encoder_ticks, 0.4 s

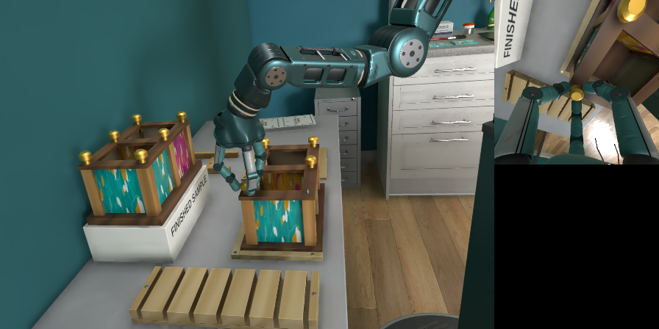R joints -87 26 75 -21 -67 -146, 140 498 157, 0 -1 -100, -57 -82 1, 25, tips 0 -21 153, 18 10 152, -18 10 153. Torso joints 833. Base. Camera -560 735 525, 86 -30 -40, -37 -92 -11
1055,2339,2902,1804,1282,390,25,0,-21,153,18,10,152,-18,10,153,833,0,0,2048

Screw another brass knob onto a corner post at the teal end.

1029,2370,2848,1681,1198,633,6,0,-13,149,9,5,148,-9,5,148,833,0,0,2048
